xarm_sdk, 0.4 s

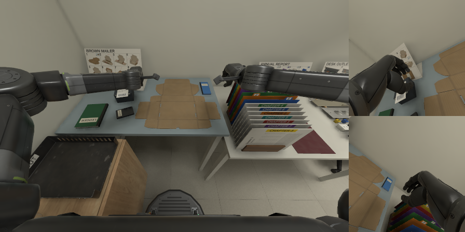R 566 -246 270, 45 -9 -89, 89 1 45, 14, tips 15 32 125, 21 61 125, 4 61 125, -13 62 122, -28 64 109. L 677 195 205, 47 9 -88, -86 -17 -48, 31, tips 15 -24 124, 21 -70 126, 4 -70 125, -12 -70 121, -28 -73 109. Base. Head 0 49. Camera 72 -1 586, 66 0 -76, 0 -100 0
right.set_servo_cartesian([565.6, -245.9, 269.5, 153.3, 5.2, 88.2])
right.set_gripper_position(123)
right.move_thumb(15.0, 32.4, 124.6)
right.move_index(20.8, 61.3, 125.4)
right.move_middle(4.0, 61.1, 125.2)
right.move_ring(-12.5, 61.5, 121.7)
right.move_little(-27.6, 64.0, 109.3)
left.set_servo_cartesian([676.9, 194.7, 205.3, -151.2, 0.0, -78.8])
left.set_gripper_position(271)
left.move_thumb(14.6, -24.1, 124.2)
left.move_index(20.8, -69.6, 125.5)
left.move_middle(4.0, -69.9, 125.4)
left.move_ring(-12.5, -70.5, 121.5)
left.move_little(-27.6, -72.5, 109.2)
base.move(0.0, 0.0, 0.0)
head.move(0.1, 48.8)

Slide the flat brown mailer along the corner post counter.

right.set_servo_cartesian([544.6, -271.3, 240.9, 159.7, 0.3, 77.4])
right.move_index(20.8, 61.5, 125.5)
right.move_middle(4.0, 61.2, 125.1)
right.move_little(-27.6, 63.9, 109.3)
left.set_servo_cartesian([677.1, 194.9, 205.3, -151.2, -0.1, -78.8])
left.move_thumb(14.7, -23.9, 124.2)
left.move_index(20.9, -69.9, 125.1)
left.move_middle(4.1, -69.7, 124.8)
left.move_ring(-12.5, -70.7, 121.5)
left.move_little(-27.6, -72.4, 109.2)
base.move(0.0, -0.1, 0.0)
